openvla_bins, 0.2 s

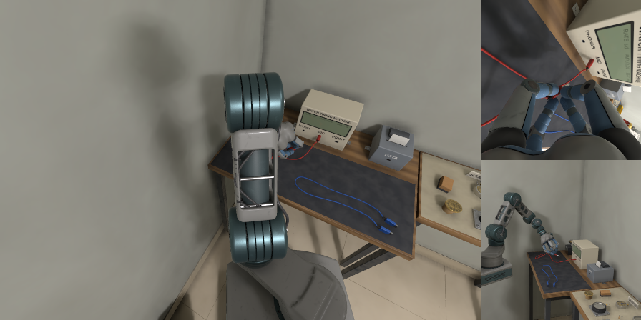R 201 -54 835, 58 30 76, 75 17 -64, 11, tips 0 -19 157, 12 0 154, 0 11 154, -19 0 157. Base. Camera 1513, 0 -61 -79

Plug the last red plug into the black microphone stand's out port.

107 112 141 132 114 104 0 128 128 128 128 128 128 128 128 128 128 128 128 128 128 128
